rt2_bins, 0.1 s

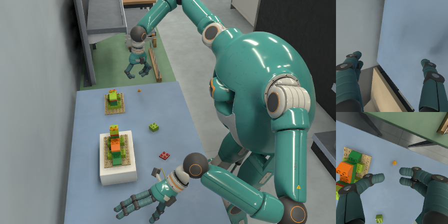R 377 -439 93, 6 -9 -99, -97 -26 -3, 28, tips 0 -23 129, 12 22 130, -12 22 131. L 568 325 106, 76 1 -65, -65 -10 -76, 126, tips 0 75 145, 12 -74 147, -12 -74 147. Base. Camera 643 837 907, -25 -74 -63, -95 32 0

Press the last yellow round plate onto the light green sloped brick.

0 127 128 114 133 130 118 197 128 128 128 128 128 128 128 128 128 128 128 128 128 128 128 0 128 128 128 128 128 128 128 128 128 128 128 128
